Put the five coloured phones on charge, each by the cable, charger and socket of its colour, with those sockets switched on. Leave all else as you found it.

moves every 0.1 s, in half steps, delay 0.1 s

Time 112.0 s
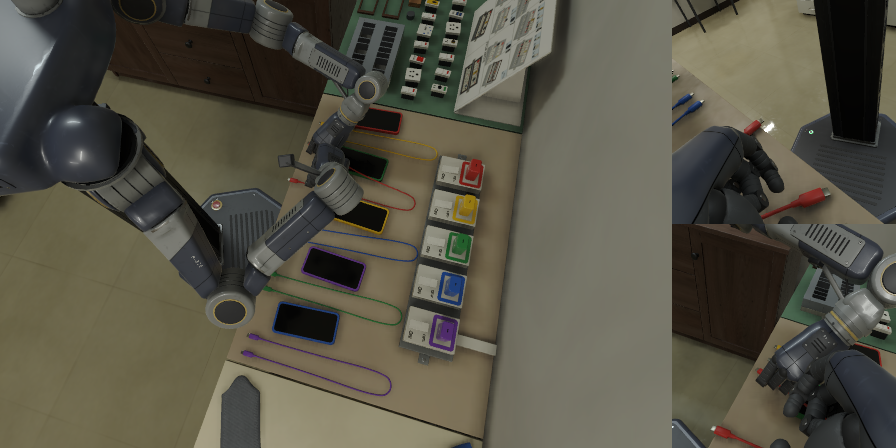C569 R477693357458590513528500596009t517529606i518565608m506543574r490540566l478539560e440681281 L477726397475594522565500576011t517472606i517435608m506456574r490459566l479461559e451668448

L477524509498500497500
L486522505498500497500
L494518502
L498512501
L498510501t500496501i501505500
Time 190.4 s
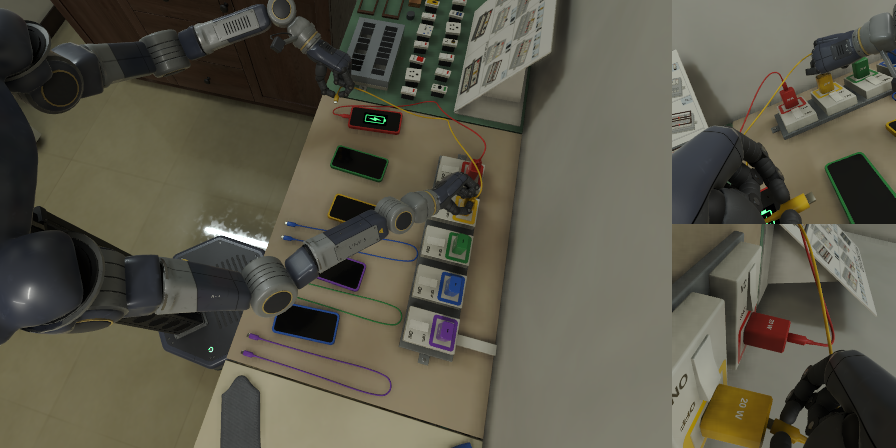C569 R575706343588542479529485595001t518535606i519557608m507546562r490543556l477541551e459678286 L493695412514591460407526527003t520468608i519445608m507454562r490457556l478458551e389668426

R495516496496496505500
R495518493496496508500
hold
hold
hold
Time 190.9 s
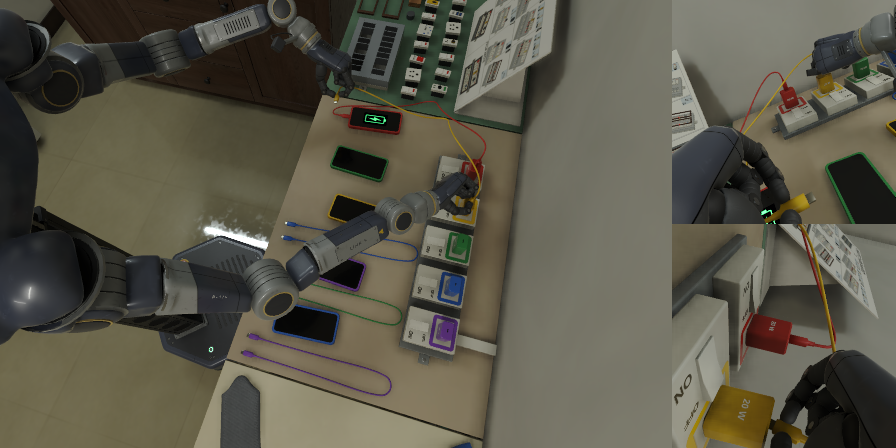C569 R574707343588543480528487595001t518535606i519557608m507546562r490543556l477541551e459678285 L494695413514591460407526527003t520468608i519445608m507454562r490457556l478458551e389668426

hold
hold
hold
R498514497494502509500
R499512498490502517500
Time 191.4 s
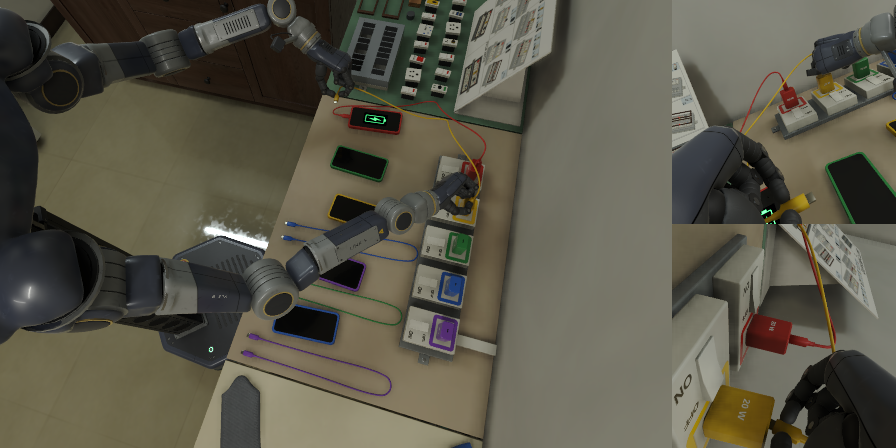C569 R575707343587545479528489595001t518535607i519557608m507546562r490543556l477541551e460677284 L493695413514591460407526527003t520468608i519445608m507454562r490457556l478458551e389668426

R499510498486500522500
R497510499484500526500t505523484i505479484
R496512498490498524500 Lt500488493
R496514498501496519500
R497518495515494511500t502525483i505477484
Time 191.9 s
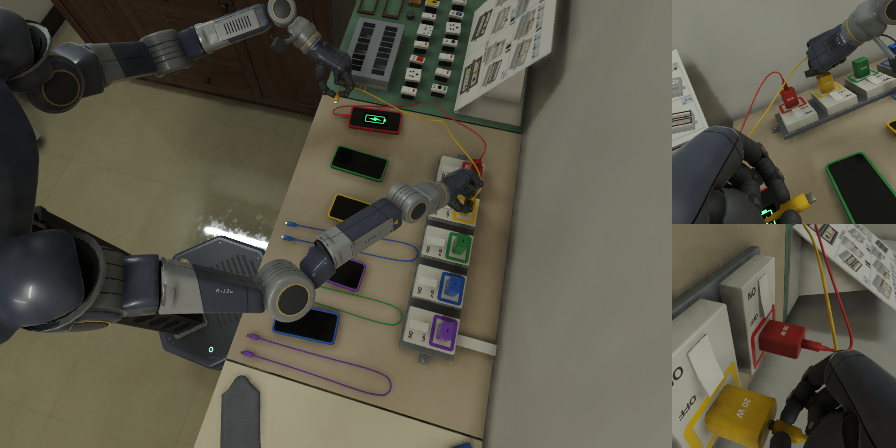C569 R575707343578558477527502596001t519535606i519557607m507546562r490543556l477541551e468667282 L494695413514591460407526527003t520467608i519445608m507454562r490457556l478458551e389668426

R497522492524496503500
R495522493520504494500
R494520495514512488500
R492518496506512491500i506475481
R495518496502506496500
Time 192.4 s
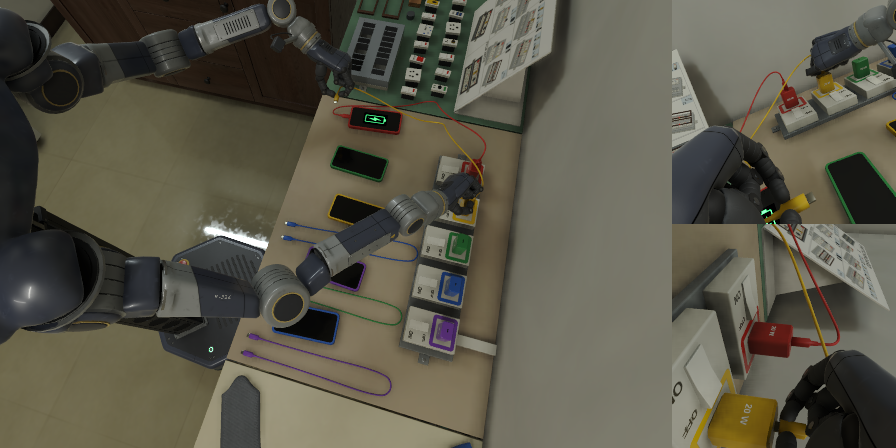C569 R575708343580557484529485594000t514537605i518558609m507546562r490543556l477541551e465671280 L494695413514591460407526527003t520467608i519445608m507454562r490457556l478458551e389668426

R495516496499500503500
R495516496497496507500
R497516495496496505500
hold
hold
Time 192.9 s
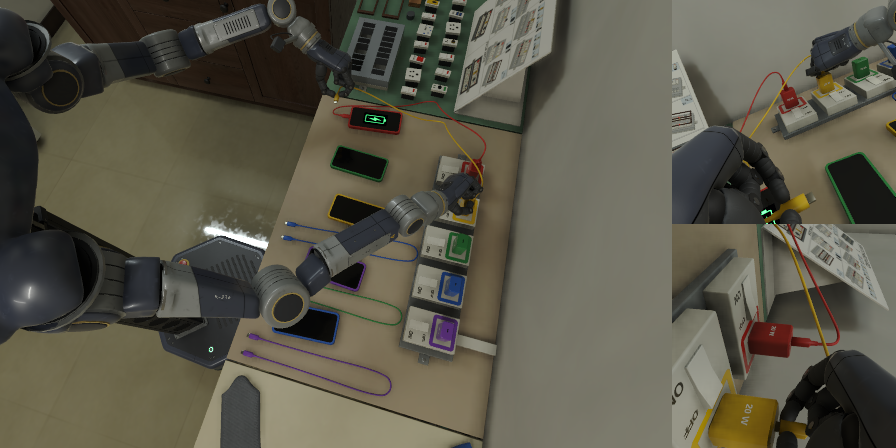C569 R575708343580558485528485595000t514537605i518558609m507546562r490543556l477541551e465671280 L494695413514591460407526527003t520467608i519445608m507454562r490457556l478458551e389668426

hold
R495516496499500503500
hold
hold
hold
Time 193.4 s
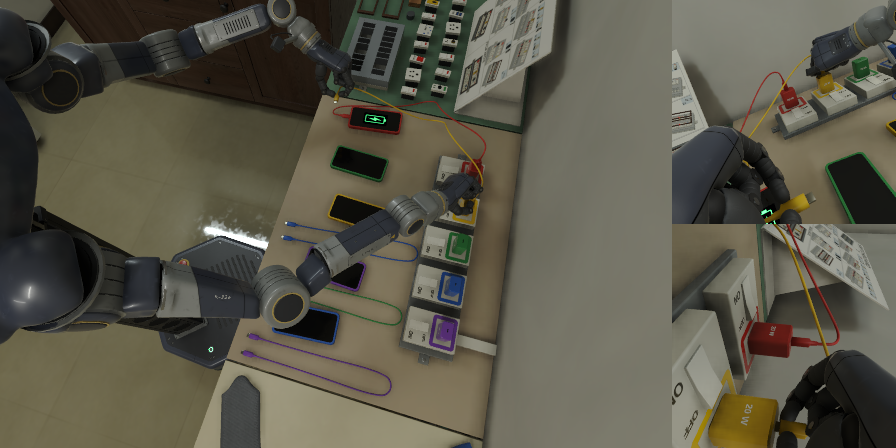C569 R575708343580558485528485595000t514537605i518558609m507546562r490543556l477541551e466671280 L494695413514591460407526527003t520467608i519445608m507454562r490457556l478458551e389668426

hold
hold
hold
hold
R495516496498500497500
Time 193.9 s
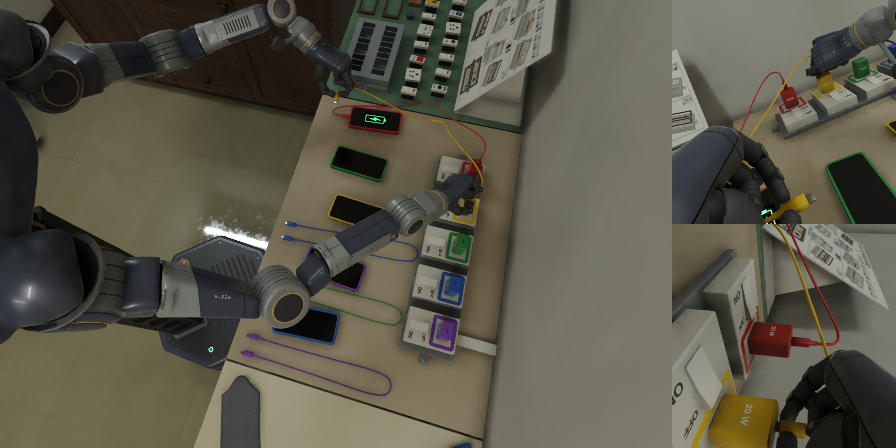C569 R575708343580558485528485595000t514537605i518558609m507546562r490543556l477541551e466671280 L494695413514591460407526527003t520467608i519445608m507454562r490457556l478458551e389668426

R495516496497500492500
R495516496498500490500
R495516496498500490500
R495518496
R495520496
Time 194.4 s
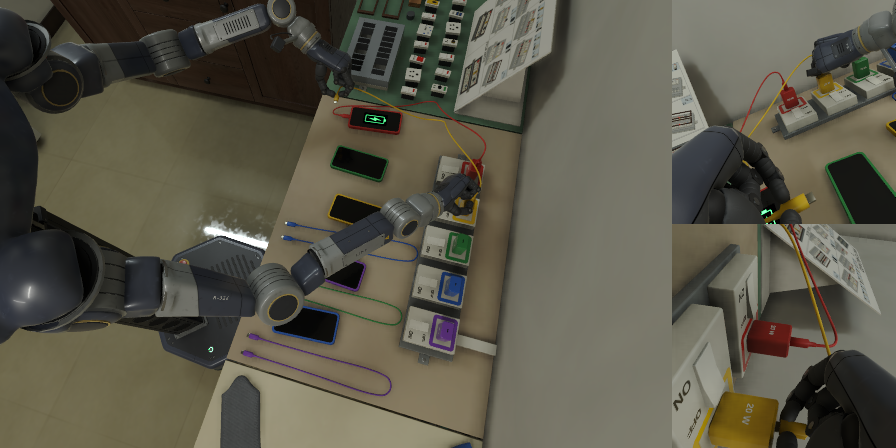C569 R575708343585551485527484595000t514537605i518558609m507546562r490543556l477541551e462675282 L493695413514591460407526527003t520467608i519445608m507454562r490457556l478458551e389668426

R497520495498502501500
R497522495
hold
hold
hold
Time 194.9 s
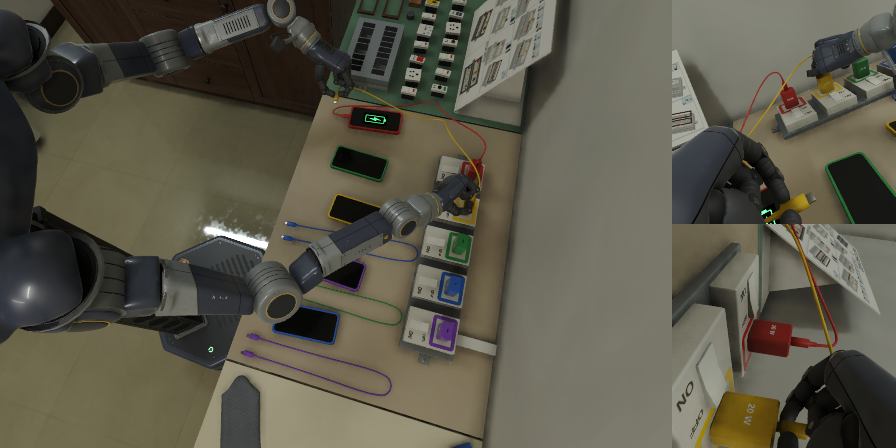C569 R575709343585550484527483595000t514537605i518557609m507546562r490543556l477541551e461676283 L493695413514591460407526527003t520467608i519445608m507454562r490457556l478458551e389668426

hold
hold
R497522495496502501500
hold
R497524495497502502500
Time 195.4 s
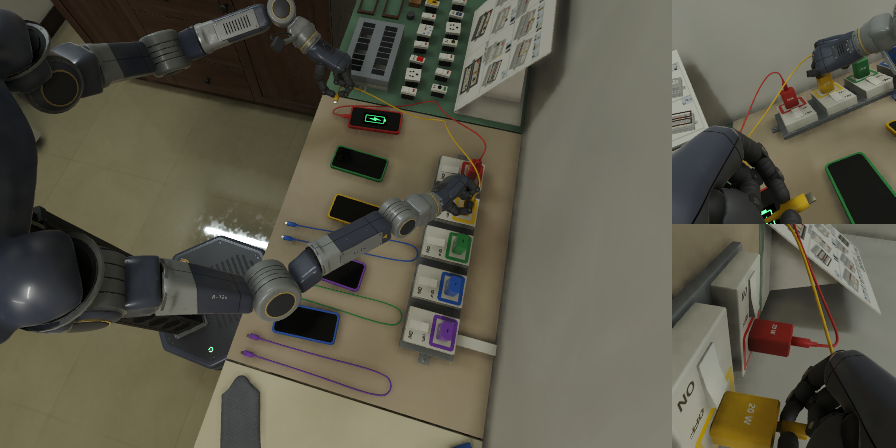C569 R575709343585549483528484595000t513537605i518557609m507546562r490543556l477541551e461676284 L493695413514591460407526527003t520467608i519445608m507454562r490457556l478458551e389668426

hold
R495526493498502501500
hold
R497526495498502501500
hold
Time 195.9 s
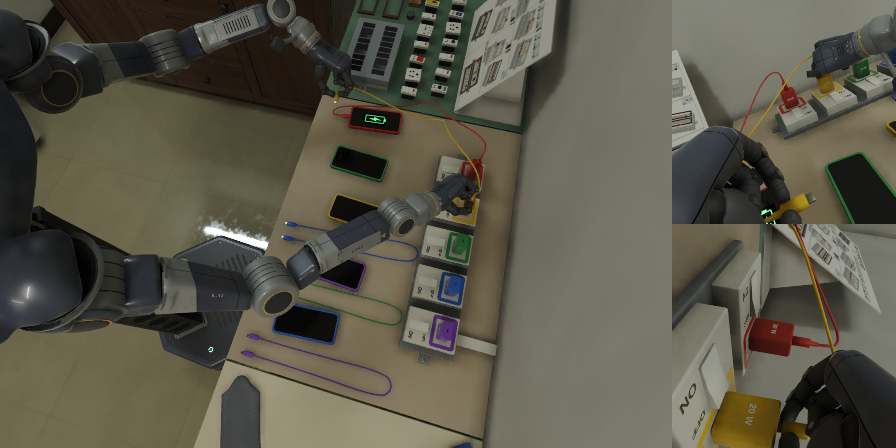C569 R575709343586548482529484594000t513537605i518557609m507546562r490543556l477541551e460677285 L493695413514591460407526527003t520467608i519445608m507454562r490457556l478458551e389668426

R498524494498500504500
hold
hold
hold
R497522495
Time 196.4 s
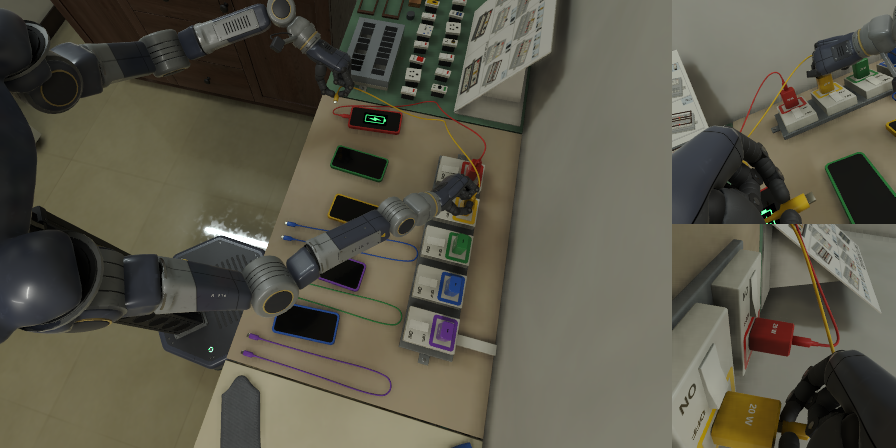C569 R575709343586549482529484594000t513537605i518557609m507546562r490543556l477541551e460677286 L493695413514591460407526527003t520467608i519445608m507454562r490457556l478458551e389668426

R497520495495500503500
R497516495493500505500
R497512495495500506500
R495508496495500503500
R496506498495500503500
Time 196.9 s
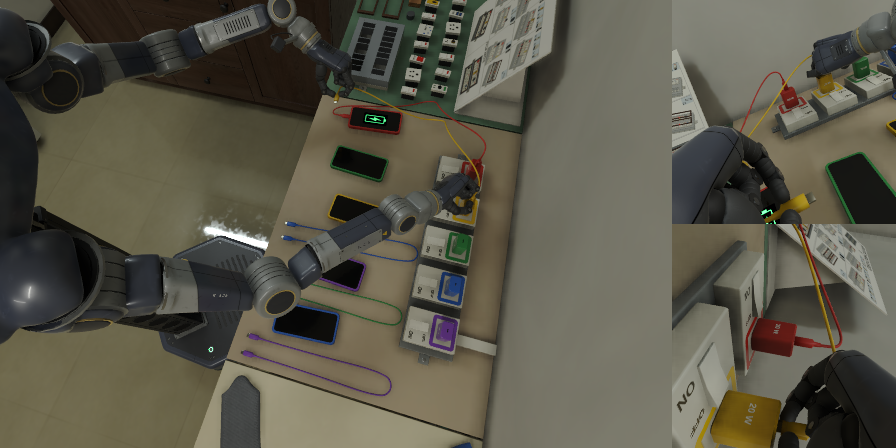C569 R574709343584550481529487595000t513537605i518557609m507546562r490543556l477541551e460677285 L494695413514591460407526527003t520467608i519445608m507454562r490457556l478458551e389668426

R496502498495500503500
hold
R496502498
hold
hold
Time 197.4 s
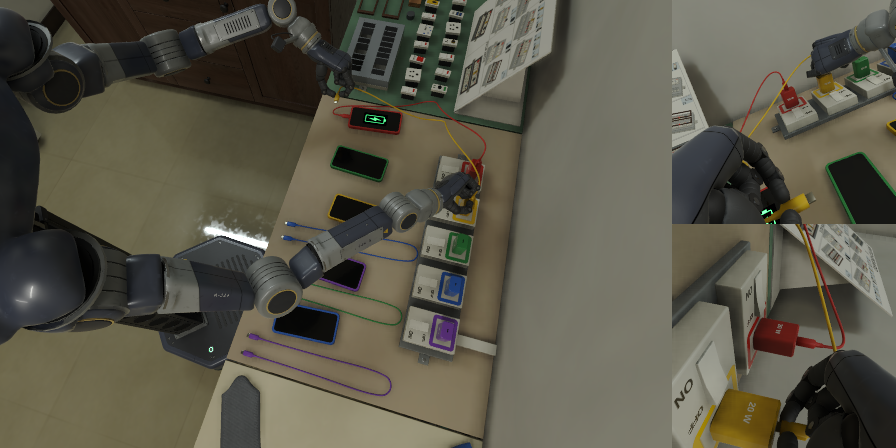C569 R575708343584551479529490595000t514537605i518557609m507546562r490543556l477541551e461676285 L494695413514591460407526527003t520467608i519445608m507454562r490457556l478458551e389668426

Lt499488492i502511493
R496500498
R496498498
R494496499500498500500
hold
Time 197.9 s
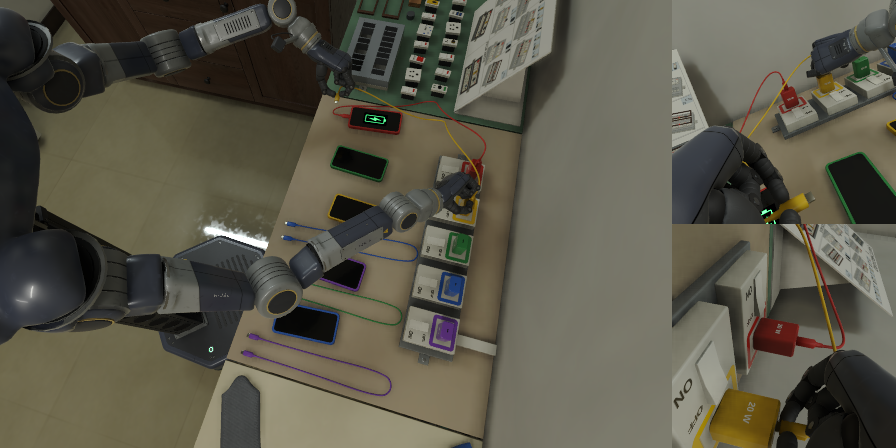C569 R575708343584551480529490595000t514537605i518557609m507546562r490543556l477541551e461676285 L494695413514591460407526527003t520467608i519445608m507454562r490457556l478458551e389668426

hold
R494496499
hold
hold
R496498498t503513493i503486492
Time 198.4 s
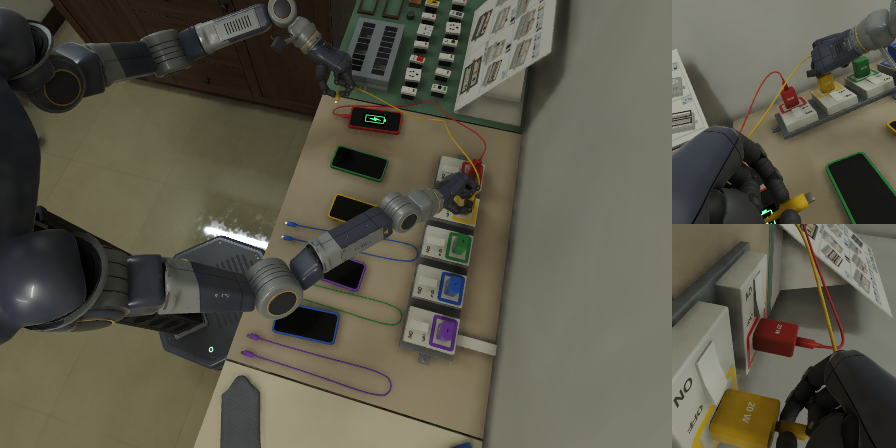C569 R574708343584551480529490595000t514537605i518557609m507546562r490543556l477541551e461676284 L494695413514591460407526527003t520467607i519445608m507454562r490457556l478458551e389668426

R497498499t499500500i500499500
Rt500498500i500501500
Rt500497500i500502500
R499500498t501496500i500503499
R500500500t501494500i499506499m500499503r500499502l500500501
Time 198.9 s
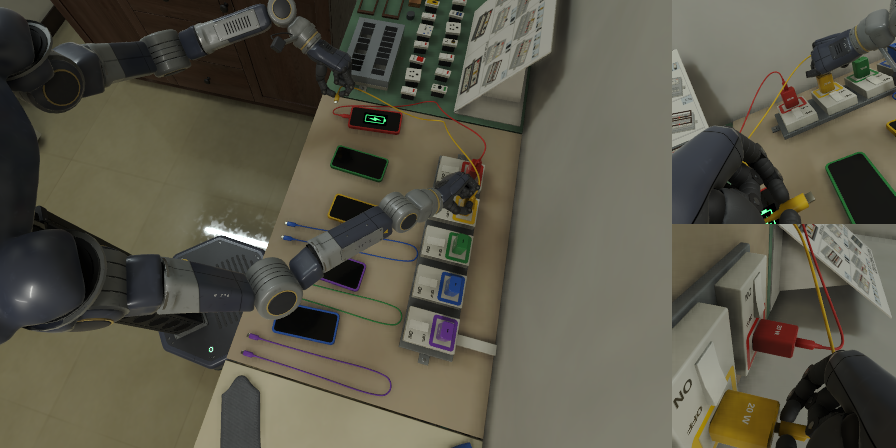C569 R574708343584551480529490595003t514534606i518559609m507546562r490543556l477541551e461676284 L494695413514591460407526527003t520467607i519445608m507454562r490457556l478458551e389668426

R498498501t502497500i499506498m500498507r500498506l501497503
R498496501502500499500t503499501i500503499m500498508r500499504l501498505
Rm500499507r501497504l501499503
Ri500499500m500500505r500498504l501500502
Ri500499500m500500504r500499505l500501503
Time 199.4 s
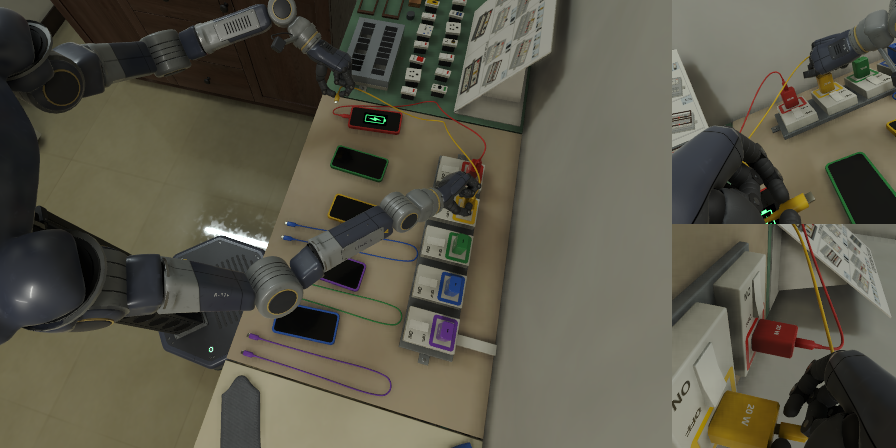C569 R575708343584551480529490595008t517530607i518565608m507543571r490541561l478539555e461676285 L494695413514591460407526527003t520467607i519445608m507454562r490457556l478458551e389668426

hold
Rr500500502l500500503
Rr500500501
hold
R499496498496500501500l501500501
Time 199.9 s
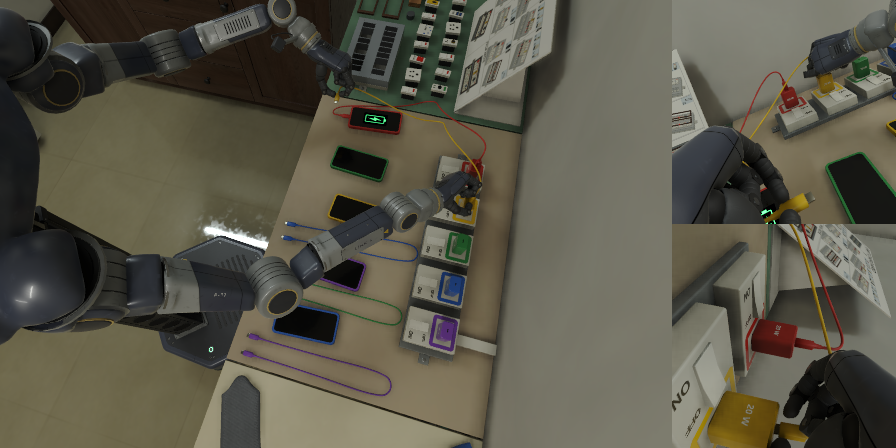C569 R575708343584551480529490595008t517531607i518564608m507543574r490540566l478539559e461676285 L494695413514591460407526527003t520467607i519445608m507454562r490457556l478458551e389668426

R499492498491498501500
R499488498487498502500
R501484497485498503500t500504500i500496500
R500484500487498502500t500505500i500495500
R500488500491500501500
